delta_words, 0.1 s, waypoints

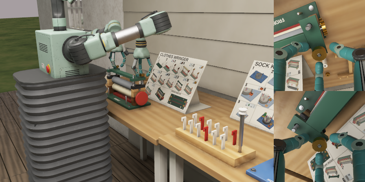R 17 377 1624, 0 100 0, 77 0 64, 47, tips 0 -31 147, 27 16 147, -27 16 147. L -142 376 1880, 0 100 1, -68 0 73, 47, tips 0 31 147, 27 -16 147, -27 -16 147. Base. Camera 566, -1 28 96, 100 3 0

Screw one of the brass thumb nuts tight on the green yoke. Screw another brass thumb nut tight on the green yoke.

R down 2 ccw 18 close 2t500502500i498499500m502499500 L down 2 ccw 23 close 2t500497500i498501500m502501500 B500499501
